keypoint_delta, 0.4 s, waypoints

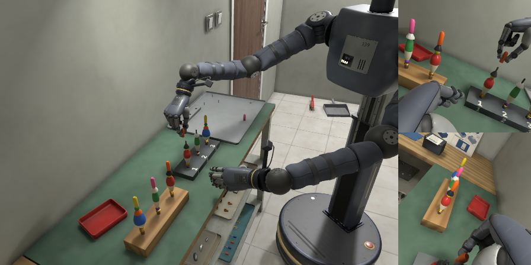R -91 570 900, 8 99 -10, -60 -3 -80, 1, tips 15 34 124, 16 57 125, 6 45 63, -10 43 56, -22 42 51. L 72 644 763, -9 54 84, 100 4 8, 96, tips 15 12 123, 21 -106 124, 4 -106 125, -12 -107 122, -28 -104 102. Base. Camera 755, -3 54 84, 100 5 0

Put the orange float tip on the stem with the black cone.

R511507491496500497502500504t501509497i502491497m500500501r500499500l501499501 L500500500 B500500500
